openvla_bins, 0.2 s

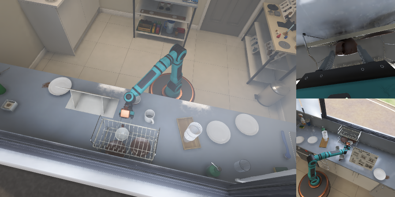R -182 211 1306, -17 97 -18, 99 17 -3, 70. Base. Camera 1329, 6 -51 -86

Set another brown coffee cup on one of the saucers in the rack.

128 128 128 128 128 128 69 128 128 128
